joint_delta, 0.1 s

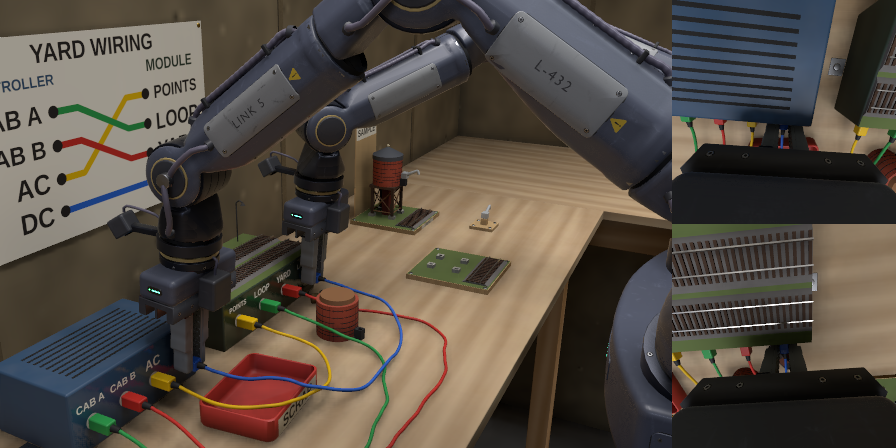R joints -5 70 27 64 -54 63 46, 597 -16 40, 8 0 -100, 1 -100 0, 12. L joints -6 56 -23 72 -1 47 -6, 598 264 41, 8 0 -100, 0 -100 0, 12. Torso joints 577. Base. Camera 111 828 454, 44 -83 -33, -88 -47 0

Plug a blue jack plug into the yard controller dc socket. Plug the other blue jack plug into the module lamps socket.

R499503499489494492496488 L502504502490502491500488 B500500500
